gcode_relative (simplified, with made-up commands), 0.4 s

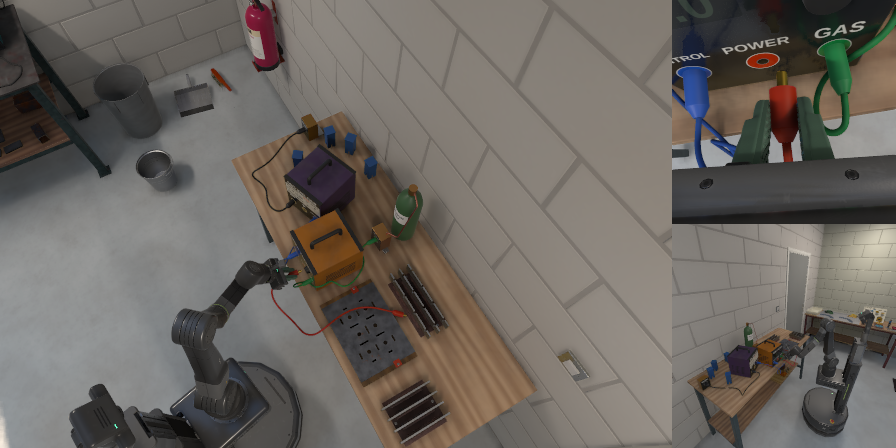R 540 168 73, 62 -17 -77, -30 -95 -3, 20. Base. Camera 269 -443 1793, 28 34 -90, 75 -66 -2

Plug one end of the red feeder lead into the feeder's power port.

G91 G1 X12.2 Y8.6 Z-10.5 A-1.8 B0.1 C3.4 S0.3
